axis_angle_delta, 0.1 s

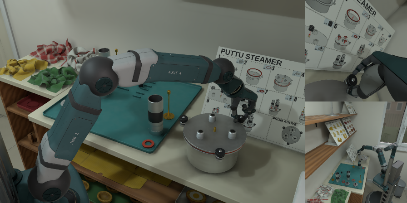R 700 -28 131, 0 0 -100, 100 -7 0, 19, tips 12 23 125, 18 69 125, 7 44 69. Base. Camera 60 -690 781, 35 75 -56, 90 -43 -2

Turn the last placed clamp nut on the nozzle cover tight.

position: 0.0 0.0 0.0; gripper: 0.9; thumb: -1.4 0.8 0.0; index: 1.4 -0.7 0.0; middle: 0.0 0.0 -0.1
base: 0.0 0.0 0.0
